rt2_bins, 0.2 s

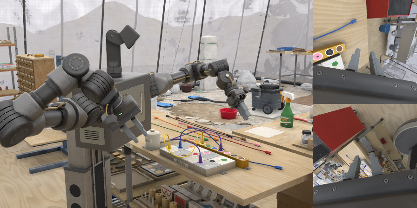R 357 -361 323, 37 47 -80, -70 -42 -57, 24. L 538 354 234, 60 -35 -72, 45 -59 67, 24. Base. Camera 882 -1325 659, -42 88 -21, 90 43 -2

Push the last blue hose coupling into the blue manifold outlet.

0 128 128 128 128 128 128 199 149 127 118 155 108 106 199 128 128 128
